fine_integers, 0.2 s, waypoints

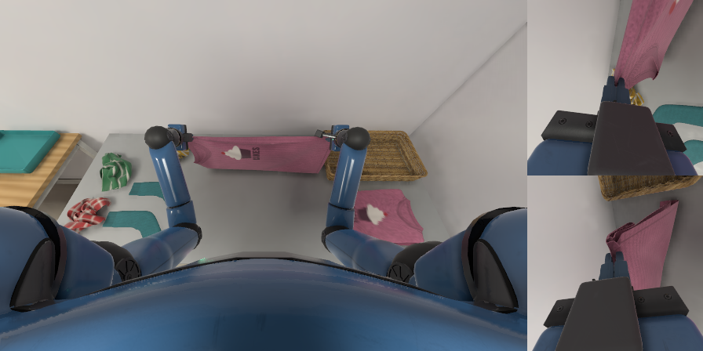R 620 -284 1131, 69 0 -72, -72 0 -69, 5. L 620 324 1132, 69 0 -73, -73 0 -69, 4. Base. Head 0 60. Camera 97 0 1707, 50 0 -87, 0 -100 0
61980,-28441,113121,-17730,17764,-7135,523,62013,32359,113165,-17759,17809,-7045,407,0,0,0,21,10479

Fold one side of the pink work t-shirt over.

59267,-28447,110542,-18186,18219,-6590,0,59293,32354,110580,-18157,18208,-6567,0,13,-16,-2,29,10478
